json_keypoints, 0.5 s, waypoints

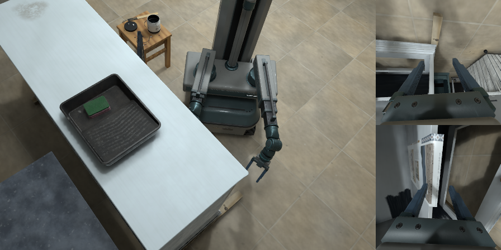R 600 -368 387, 60 -60 -54, -38 38 -84, 56. L 672 144 319, 48 -30 -82, 52 85 -1, 74. Camera 1248 -258 1921, -47 1 -88, -9 99 6
{"right": {"points": [528.4, -295.9, 451.3, 614.3, -382.1, 419.2, 585.7, -353.2, 355.0]}, "left": {"points": [614.4, 180.1, 417.5, 696.9, 183.8, 318.6, 647.7, 103.8, 319.2]}}

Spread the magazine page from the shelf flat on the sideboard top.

{"right": {"points": [545.9, -312.7, 451.9, 631.6, -399.3, 420.2, 603.2, -370.5, 355.9]}, "left": {"points": [614.7, 180.1, 417.6, 697.0, 183.8, 318.5, 647.8, 103.8, 319.2]}}
